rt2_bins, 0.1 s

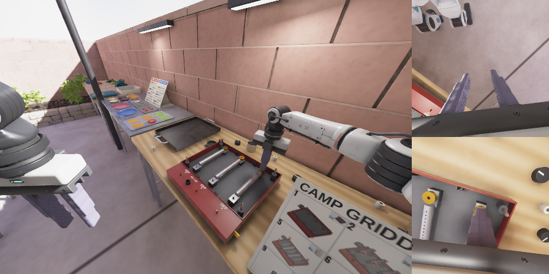R 617 -282 927, 0 0 -100, -67 -74 0, 0. L 330 270 1065, 0 0 -100, 0 100 0, 47. Base. Camera 160 -3 1377, 85 -3 -52, -3 -100 0

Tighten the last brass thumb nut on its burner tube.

0 128 128 128 128 128 174 255 128 128 128 128 128 128 162 128 128 128
